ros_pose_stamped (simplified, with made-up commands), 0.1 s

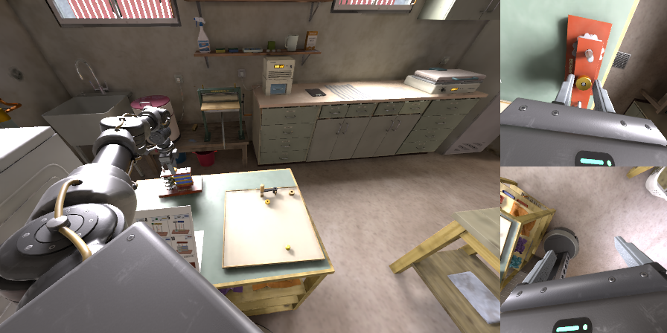R 449 -468 1202, 0 0 -100, 0 -100 0, 110. L 432 744 948, 0 0 -100, 74 67 0, 35. Base. Head 35 41. Camera 119 48 1545, 61 43 -66, 57 -82 0
right_pose: {position: {x: 0.4493, y: -0.4681, z: 1.2021}, orientation: {x: -1.000, y: 0.000, z: 0.000, w: 0.000}}
right_gripper: {position: 0.1100}
left_pose: {position: {x: 0.4316, y: 0.7438, z: 0.9476}, orientation: {x: 0.405, y: 0.914, z: 0.001, w: 0.001}}
left_gripper: {position: 0.0354}
base: {forward: 0.0000, left: 0.0000, turn_left: 0.000}
head: {pan: 0.611, tilt: 0.724}

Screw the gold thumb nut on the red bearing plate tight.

right_pose: {position: {x: 0.4495, y: -0.4680, z: 1.2025}, orientation: {x: -1.000, y: 0.000, z: 0.000, w: 0.000}}
left_pose: {position: {x: 0.4318, y: 0.7439, z: 0.9474}, orientation: {x: 0.172, y: 0.985, z: 0.001, w: 0.001}}
base: {forward: -0.0001, left: 0.0000, turn_left: 0.000}
